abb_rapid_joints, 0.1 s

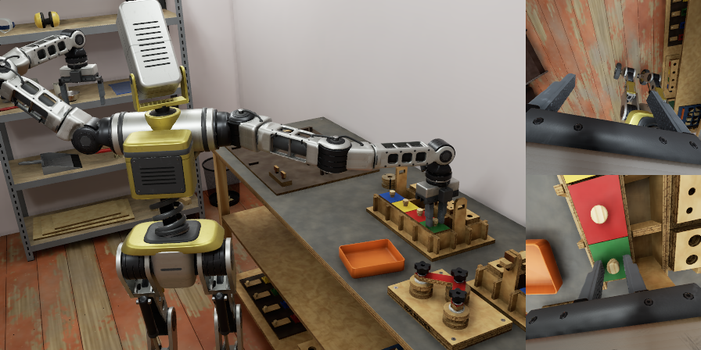R joints 100 128 -97 47 -95 86 -103, -86 -757 934, 0 0 -100, 39 -92 0, 30. L joints -1 127 27 110 134 -97 32, 319 315 1220, 0 0 -100, 0 -100 0, 110. Torso joints 440. Base. Camera -1459 -318 1713, 91 3 -41, 1 -100 -6
T_ROB_R: MoveAbsJ [99.8,127.9,-97.0,47.2,-95.2,86.3,-103.0], vmax, fine, tool0;
T_ROB_R: g_MoveTo 30.1;
T_ROB_L: MoveAbsJ [-1.0,126.9,27.1,109.8,133.5,-97.1,32.3], vmax, fine, tool0;
T_ROB_L: g_MoveTo 110.0;
Set_torso [439.7];
Set_base [0.0,0.0,0.0];

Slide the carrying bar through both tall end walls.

T_ROB_R: MoveAbsJ [96.0,128.1,-93.0,48.2,-94.1,88.6,-102.5], vmax, fine, tool0;
Set_base [0.2,0.0,0.0];
